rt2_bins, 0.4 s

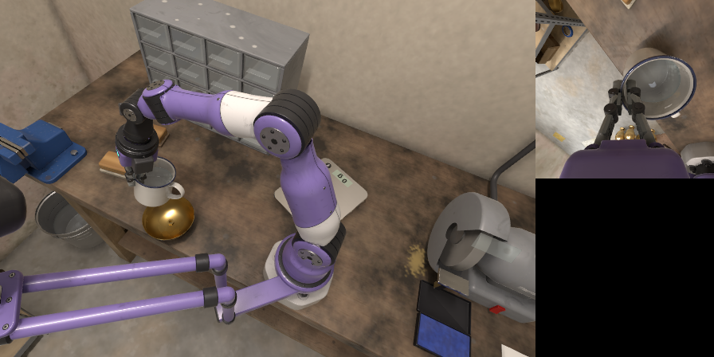R 261 285 1013, 8 27 -96, 18 -95 -25, 4. Camera -132 191 1525, 51 -28 -82, -34 -93 11

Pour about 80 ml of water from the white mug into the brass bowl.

0 95 160 135 142 134 106 255
